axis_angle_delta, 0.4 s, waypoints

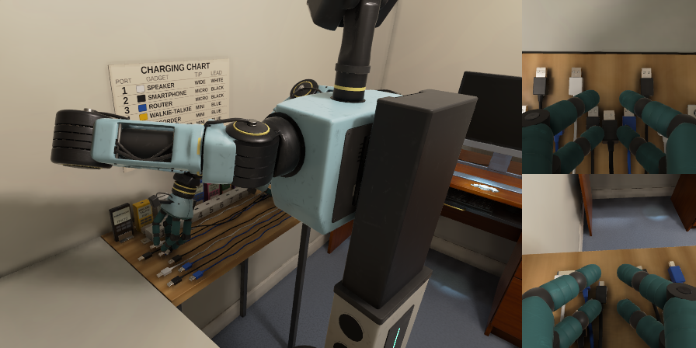R 429 -174 37, 7 -78 -62, -100 -9 0, 13, tips 19 -14 131, 19 15 131, -19 15 131, -19 -15 131. L 343 282 52, -6 42 -91, 99 14 0, 17, tips 19 17 131, 19 -16 131, -19 -12 130, -19 15 131. Base. Camera -322 557 579, 68 -60 -42, -65 -76 5

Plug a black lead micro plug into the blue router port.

right position: -1.1 -0.4 -1.0; rotation: 0.77 -0.64 0.09 0.2; gripper: 1.3; thumb: 0.0 -0.1 0.0; index: 0.0 -0.1 0.0; middle: 0.0 0.0 0.0; ring: 0.0 0.0 0.0
left position: 0.0 0.0 0.0; gripper: 1.7; thumb: 0.0 -0.1 0.0; index: 0.0 0.0 0.0; middle: 0.0 1.2 -0.6; ring: 0.0 -1.3 -0.5
base: 0.0 0.0 0.0
